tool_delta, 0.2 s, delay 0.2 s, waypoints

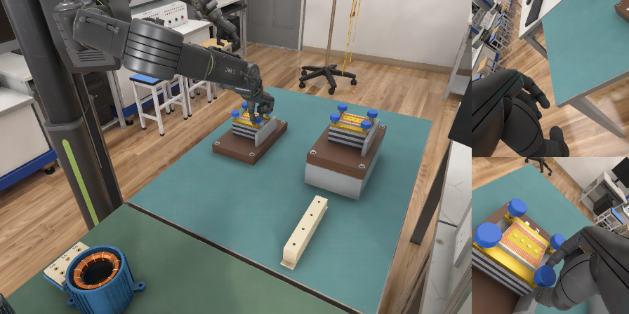R 48 506 902, -1 100 1, 56 0 83, 15, tips 12 20 104, 13 60 106, 6 37 59, -8 34 54, -18 32 49. L -46 435 1365, 0 100 0, -96 0 28, 16, tips 14 -20 90, 14 -59 92, 5 -36 62, -8 -34 55, -18 -33 50. Base. Camera 617, -2 58 81, 100 3 0

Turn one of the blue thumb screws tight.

R500500499500499502488t487509499i513491499m500500500r500500499l500500500 L500500500500500500499t500500500i501502500m500500500r500500500l500500499 B500500500
